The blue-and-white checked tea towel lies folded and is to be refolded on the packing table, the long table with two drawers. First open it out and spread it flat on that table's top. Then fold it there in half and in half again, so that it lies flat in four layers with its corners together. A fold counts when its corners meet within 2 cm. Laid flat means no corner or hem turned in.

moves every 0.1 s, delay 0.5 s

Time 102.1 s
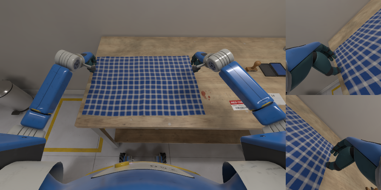C558 R573632382500598517500483598035t515522624i521572625m504572625e610597274 L428632382500598518500518402036t515479624i521428625m504428625e401608272 E500558

B458500500
B447500500
B440500500
L500497496 B438500499
B439500499
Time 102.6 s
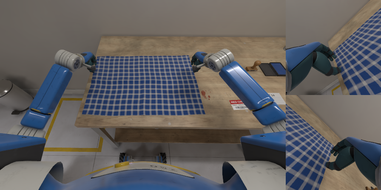C558 R573633381500599517500483599035t515522624i521572625m504572625e610596273 L428633381500599517500517401036t515479624i521428625m504428625e401608271 E500558

B445500500
B455500500
B468500500
B482500500
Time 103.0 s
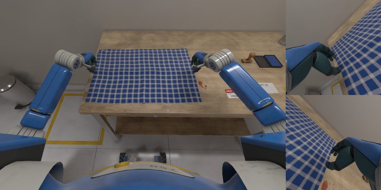C558 R573632382500598518500482598035t515522624i521572625m504572625e611597274 L428632381500598517500517402036t515479624i521428625m504428625e401608272 E500558

hold
hold
hold
hold
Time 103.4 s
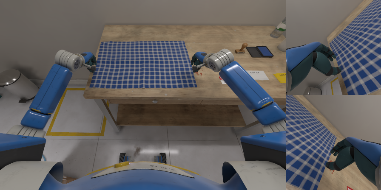C558 R573632383500598518500482598035t515522624i521572625m504572625e610597276 L428632382500598518500518402036t515479624i521428625m504428625e401608274 E500558

hold
hold
hold
hold
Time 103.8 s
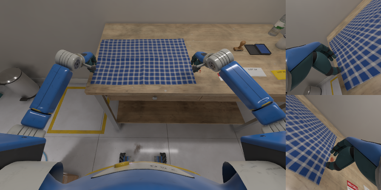C558 R574632383500598518500482598035t515522624i521572625m504572625e610597275 L428632382500598518500518402036t515479624i521428625m504428625e402608273 E500558

hold
hold
R499506500 L500506500
R498515502 L500515501
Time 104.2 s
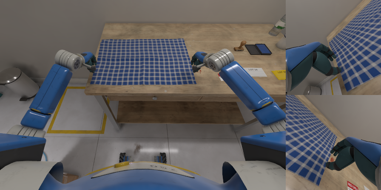C558 R573632382500598518500482598035t515522624i521572625m504572625e610597275 L428632382500598518500518402036t515479624i521428625m504428625e401608273 E500558

R498525505 L500524503
R498528506 L499527505
R498524503 L500523503
R499517500 L500517500
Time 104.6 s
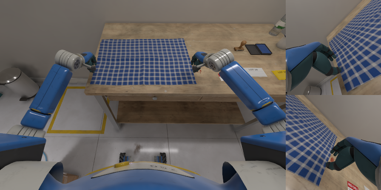C558 R573632382500598517500483598035t515522624i521572625m504572625e610597274 L428633381500598517500517402036t515479624i521428625m504428625e401608272 E500558

R500512499 L500512498
R500511498 L499511498
R500509499 L500509499
R500507499 L500507499
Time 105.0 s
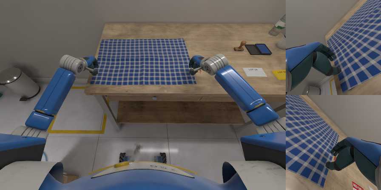C558 R573641384500598517500483598035t515522624i521572625m504572625e607600275 L428641383500598517500517402036t515479624i521428625m504428625e404610272 E500558

R500503499 L500503500
L500503499
Rt500499500
Rt500498500
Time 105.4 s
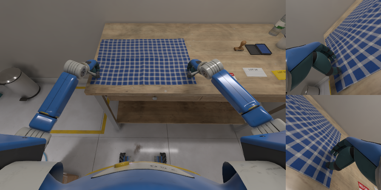C558 R573648385500598518500482598035t515522624i521572625m504572625e605602275 L428648383500598518500518402036t515479624i521428625m504428625e405611271 E500558

hold
R500502498t499497501 L500503499
R500502495 L500503496t500501501
R500502490 L500502490
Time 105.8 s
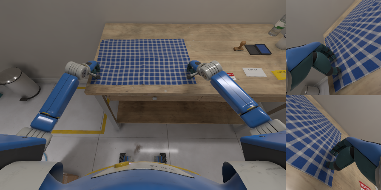C558 R573649385500598518500482598034t515523624i521572625m504572625e604603275 L428649384500598518500518402035t515478624i521428625m504428625e406612272 E500558

R501502484t500495501 L500502484
R502502477t500494501 L500502478
R502502472t500493501 L500502473t500506501
R502502470t500492501 L500502471t500508501
R502502469t500492501 L500502471t500509501
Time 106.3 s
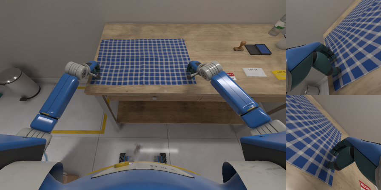C558 R573649384500598518500482598033t515524624i521572625m504572625e605603274 L428649383500598518500518402033t515476624i521428625m504428625e406612271 E500558

R502502471t500492501 L500502473t500509501
R502503474t500492501 L500502476t500509501
R501503479 L500502480
R501503485 L500503486t501508501
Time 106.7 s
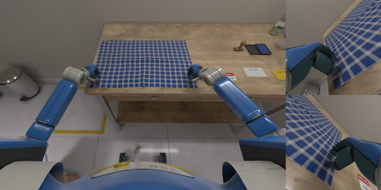C558 R573649375500598518500482598033t515524624i521572625m504572625e608604268 L429649374500598518500518402031t515474624i521428625m504428625e404614264 E500558

R501503491 L500503491t501508501
Rt499492500
hold
R500503498
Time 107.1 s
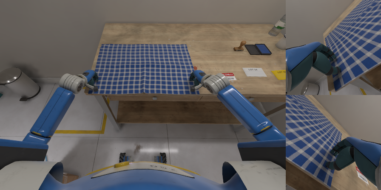C558 R574649365500598518500482598034t515522624i521572625m504572625e611604258 L429649365500598518500518402034t515477624i521428625m504428625e402615255 E500558

hold
R500502498 Lt500508501
R500499498501500500500 L499499497501500500500
R500494497502500500500 L499495496502500500500
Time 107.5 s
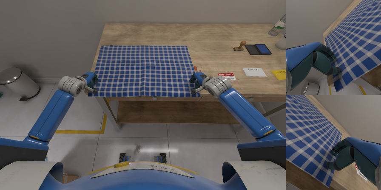C558 R574649362500598518500482598036t515521624i521572625m504572625e612604255 L429649362500598518500518402035t515478624i521428625m504428625e401615252 E500558

R500487494505500500500t500496501e505497491 L499488494505500500500
R500481490509500500500t500500501 L499481491508499500500
R500480482513500500500t501505500 L499479483514499500500t500495499
R500483475518500500500t501506500 L499482476518500500500t500494499
R500488468522500500500 L499488469522500500500t500494499
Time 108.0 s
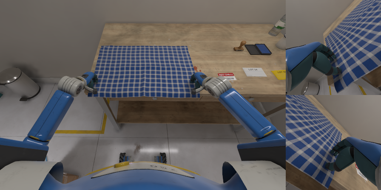C558 R574649362500598518500482598039t515518624i521572625m504572625e612604255 L429649362500598518500518402039t515482625i521428625m504428625e401615251 E500558

R500493464526500500500 L500494466525500500500
R500501464527500500500 L500502465527500500500
R500509465527500500500 L500509466527500500500t500499500
R500519470525500499500 L499519471525500501500
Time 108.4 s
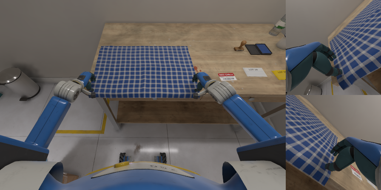C558 R574642357500595531500469595039t515518625i521572625m504572625e614604247 L428642357500595532501532405040t515484625i521428625m504428625e401616243 E500558

R500527476523500499500 L499527476524500501500
R499530484519500500500 L500530484520500500500
R499528491515500500500 L501528491515500500500
R499521497510500500500 L501520498510500500500
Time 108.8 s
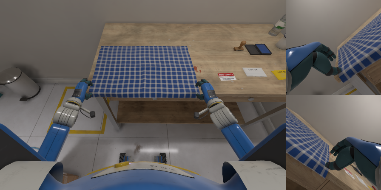C558 R574640345499578562500438578036t515521625i521572625m504572625e602612220 L428640346500578562501562422036t515479624i521428625m504428625e411619219 E500558

R499513500506500500500 L501512501505500500500
R500506500 L501505500502500500500
hold
L500499499
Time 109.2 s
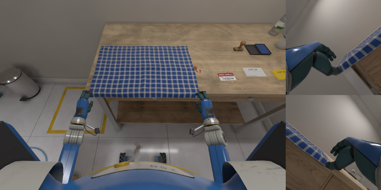C558 R574649338499556583499417556036t515521625i521572625m504572625e566622206 L428650338499556583500583444036t515479624i521428625m504428625e433622207 E500558

hold
hold
hold
hold
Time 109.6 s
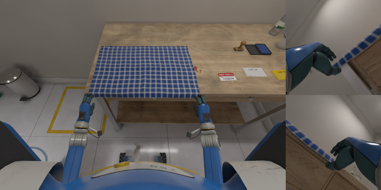C558 R574654337499550587499413550036t515521625i521572625m504572625e557624210 L429654338499550587500587450036t515479624i521428625m504428625e438623209 E500558

R500499500 L500499501
hold
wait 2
R500500503t500495499i500506500m500505500 L499500503t500506500i500494500m500494500
R500500507t500492499i500508500m500508500 L500502508t500508500i500492500m500492500
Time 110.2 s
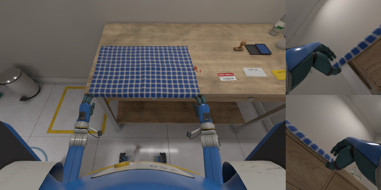C558 R574654337499550587499413550036t515521625i521572625m504572625e557624210 L428654338499550587500587450036t515479624i521428625m504428625e438623209 E500558

R500500512 L500503514
R500500515t500496500i500504500 L500504517
R500500517 L500502518
R501500516 L500501517
R500498516 L500499516
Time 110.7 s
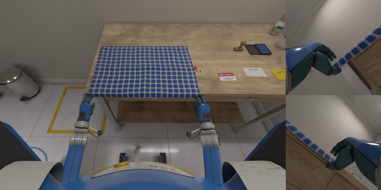C558 R574654338499550587499413550038t515520625i521573626m504573625e557624211 L428655339499550587500587450038t515480624i521427625m504427625e438624210 E500558

R500499514 L500499514
R500498512 L500498512
R500499509 L500499508
R500499504 L500498504
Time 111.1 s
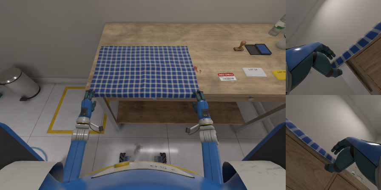C558 R574655343499550587499413550052t515513624i521580626m504580625e558625215 L428656345499550587500587450051t515487624i521420625m504420625e438626216 E500558

hold
hold
L500499499
hold
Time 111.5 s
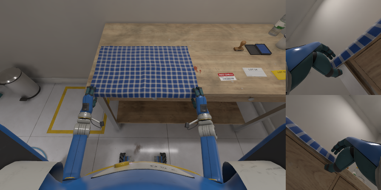C558 R574655350499550587499413550052t515513624i521580626m504580625e559627221 L428656352499550587500587450052t515487624i521420625m504420625e437627222 E500558

R500498499t500506500i500495500m500495500 L500498499t500494500i500505500m500505500
R500498498 L500497497
R500497497t500506500i500495500m500495500 L500497496t500494500i500505500m500505500
R500497497t500504500i500494500m500495500 L500496495t500495500i500505500m500505500
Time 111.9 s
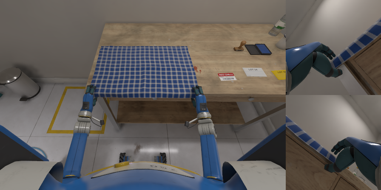C558 R574655351499550587499413550052t515513624i521580626m504580625e559627222 L428656353499550587500587450052t515487624i521420625m504420625e437627223 E500558

R500497497t500504500i500494500m500495500 L500496495t500496500i500505500m500505500
R500497497i500494500m500495500 L500496496t500496500i500505500m500505500
R500497497t500504500i500494500m500495500 L500496496t500496500i500505500m500505500
R500497497t500504500i500494500m500495500 L500496496t500495500i500505500m500505500
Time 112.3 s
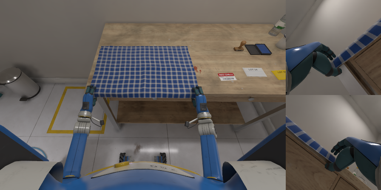C558 R574655351499550587499413550043t515518624i521576626m504576625e559627222 L428656352499550587500587450043t515482625i521424625m504424625e437627222 E500558

R500497497t500504500i500494500m500495500 L500496495t500495500i500505500m500505500
R500497497t500504500i500494500m500495500 L500496496t500495500i500505500m500505500
Rt500504500i500494500m500495500 L500496496t500495500i500505500m500505500
R500498497t500505500i500494500m500495500 L500496496t499495500i500505500m500505500
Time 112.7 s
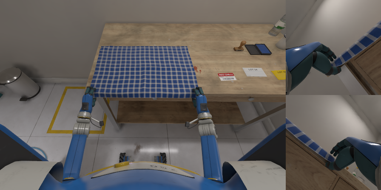C558 R574654350499550587499413550033t515522624i521569626m504570625e559627221 L428655351499550587500587450033t515478625i521430625m504430625e437627221 E500558

R500497497t500505500i500494500m500495500 L500496496t499495500i500505500m500505500
R500497497t500505500i500493500m500495500 L500496496t500495500i500505500m500505500
R500497497t500505500i500493500m500495500 L500497495t500495500i500505500m500505500
R500497497t499505500i500493499m500495500 L500497495t500495500i500505500m500505500
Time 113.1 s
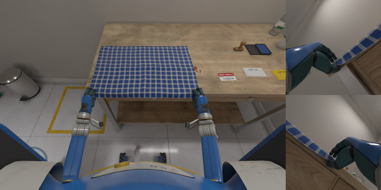C558 R574653349499550587499413550022t515526624i521562626m504564625e560627220 L428654350499550587500587450021t516472625i521436625m504436625e437626219 E500558

Rt499505500i500492498m500495500 L500497496t500495500i500506500m500505500
Rt500505500m500495500 L500497498t500494500i500506500m500505500
Rt500505500m500495500 Lt500494500i500506499m500505500
Rt500506500m500494500 Lt500492499i500508498m500506499
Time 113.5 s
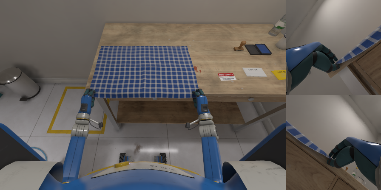C558 R574653348499550587499413550010t516532624i521555626m504558625e560626219 L428653348499550587500587450009t515466625i521442626m504442625e436626218 E500558

Rt500507499i499498499m500493499 Li500505499m500504499
Ri499497499m500497498 Lt500491497i499507498
Rt501510497i499494498m501495497 Lt501486495i498510496m500504498
Rt502515495i499491497m501493496 Lt501483494i498512495m500505497
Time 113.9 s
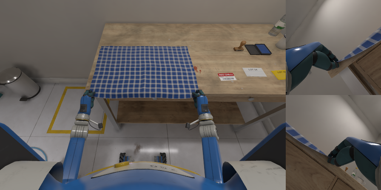C558 R574652348499550587499413550001t515536625i522551626m504553626e560626218 L428652347499550587500587450001t515462625i521446627m504448626e436625216 E500558

Rt502517494i499489496m501492496
hold
hold
hold
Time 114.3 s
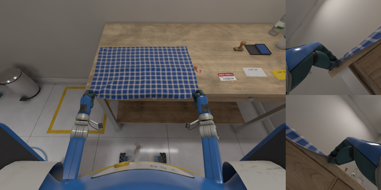C558 R574652348499550587499413550000t514537626i521549625m504553627e560626218 L428652347499550587500587450000t515462626i521448626m504450626e437625216 E500558

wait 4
R501497498498500500500 L500495500499500500500
R501492498496500500500 L500490499497500500500
R501484497494500500500 L500483498494500500500
R501476497492500501500 L500476497491500500500
R501469496489500500500 L499469497489500500500
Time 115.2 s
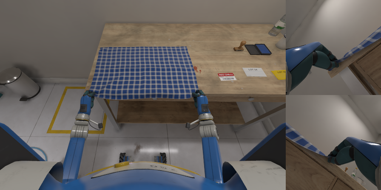C558 R574652348499550587499413550000t515538625i522548625m504552627e560626218 L428652347499550587500587450000t514461625i520448626m504451625e437625216 E500558

R501464496487500500500 L499464497487500500500
R501461498485500500500 L499462498484500500500
R501462499483500500500 L500462500483500500500
R500461501481500500500 L500461502482500500500e444483524
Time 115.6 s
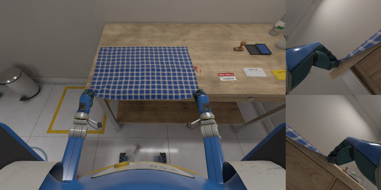C558 R574649347499554584499416554000t514538625i522548625m504550626e564625215 L428649347499554584500584446000t514461625i520448626m504451625e434625214 E500558

R500462502480500500500 L500461503481500500500
R500465502482500500500e554456541 L499465503482500500500
R500470502484500499500e539461538 L499470502484500500500
R500477500488500499500e525472529 L499478501488500500500
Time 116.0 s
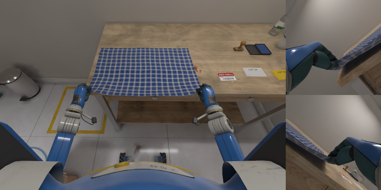C558 R575636346499568573499427568000t514538625i522548625m504550626e589617213 L428636346499568573500573432000t514461625i520448626m504451625e420621212 E500558

R500484499492500500500e515482519 L500485500492500500500
R500492499e506491509 L500492499
L499496498499500500500
hold
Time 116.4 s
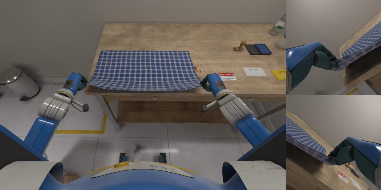C558 R574622346499585553499447585000t514538625i522548625m504550626e617600227 L428622346500584554500554416000t514461625i520448626m504451625e399614224 E500558

L499499499
hold
hold
L500499499
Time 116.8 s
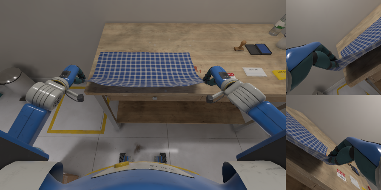C558 R574616345499591542499458591000t514538625i522548625m504550626e624592235 L428616346500590543500543410000t514461625i520448626m504451625e392610233 E500558

hold
hold
hold
hold
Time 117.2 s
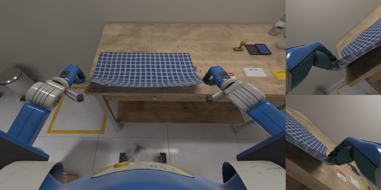C558 R574616346499591542499458591000t514538625i522548625m504550626e624592235 L428616346500591543500543409000t514461625i520448626m504451625e392610233 E500558

hold
B506500500
B518500500
B532500500
B544499500
R500502506 B554499501
B561499501
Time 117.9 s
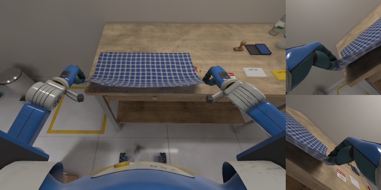C558 R574616346499591542499457591000t514538625i522548625m504550626e624592235 L428616346500591543500543409000t514461625i520448626m504451625e392610233 E500558

B563499501
B563499500
B559499500
B552500501
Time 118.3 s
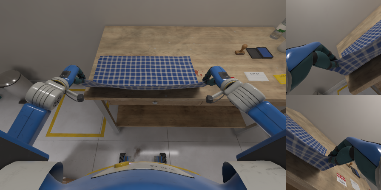C557 R574616346499590543499457590000t514538625i522548625m504550626e624592237 L428615347500590543500543410000t514461625i520448626m504451625e392610235 E500558

B541500501
B528500500
B514499500
hold
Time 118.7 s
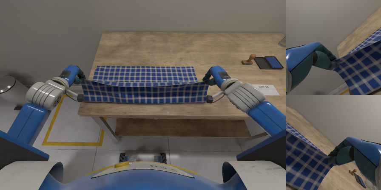C558 R574616345499591542499458591000t514538625i522548625m504550626e624592235 L428616346500591542500542409000t514461625i520448626m504451625e392610233 E500558

hold
hold
hold
hold
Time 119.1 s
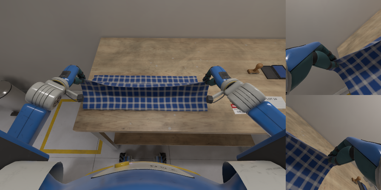C558 R575617345499591542499458591000t514538625i522548625m504550626e624591233 L428616345500591542500542409000t514461625i520448626m504451625e392610231 E500558

hold
hold
hold
hold
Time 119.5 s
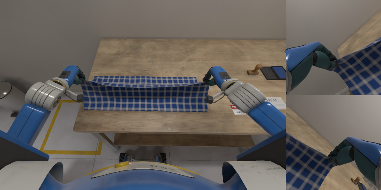C558 R574616346499590543499457590000t514538625i522548625m504550626e624592236 L428615346500590543500543410000t514461625i520448626m504451625e392610234 E500558

hold
hold
hold
hold
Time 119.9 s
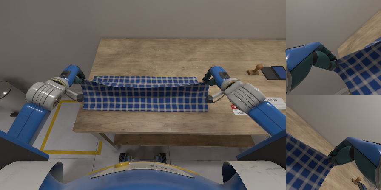C558 R575616345499591542499458591000t514538625i522548625m504550626e624592235 L428616346500591542500542409000t514461625i520448626m504451625e392610233 E500558

R500498499497500500500 L500498500497500500500
R500497500494500500500 L500497501494500500500
R501496503488500500500 L500496503488500500500
R502496504483500500500 L500496504483500500500
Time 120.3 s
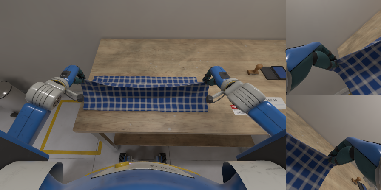C558 R574616346499591542499458591000t514538625i522548625m504550626e624592235 L428616346500591542500542409000t514461625i520448626m504451625e392610233 E500558

R502494505478500500500 L501495506478500500500
R502494505475500500500 L501494506475500500500
R503494506473501500500 L501494506473500500500
R503495506473500500500 L500495506473500500500
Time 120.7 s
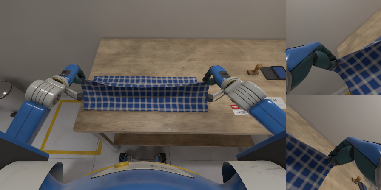C558 R575616346500592539499461592000t514538625i522548625m504550626e625590238 L428616347500592539500539408000t514461625i520448626m504451625e391609236 E500558

R501496507473500500500 L500497507473500500500
R500499508473500500500 L501500508473500500500e505476548
R500501510473500500500 L501502510473500500500e502469545
R500503510474500500500 L499503511474500500500e502466541
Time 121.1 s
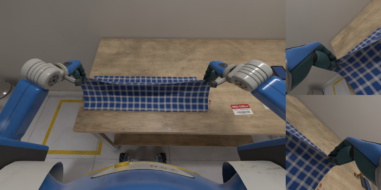C558 R575615347500599512499488599000t514539625i522548625m504550626e629581252 L428615348500599512500512401000t514460625i520448626m504451625e387604254 E500558

R499504509477500500500 L499503509477500500500e505470536
R499503507480500500500 L499503507480500500500e508475530
R500502505485500500500 L500502505486500500500e508482522
R500500502491500500500e490493516 L500500502491500500500e506488515
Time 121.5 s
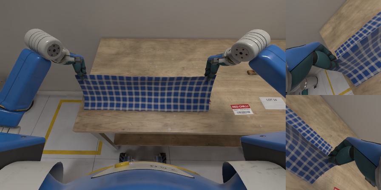C558 R576614348500596473500527596000t514539625i522548625m504550626e625576271 L429614349500596473500473404000t514460625i520448626m504451625e389595275 E500558

R500500499496500499500 L500500499496500500500
hold
hold
L500498499
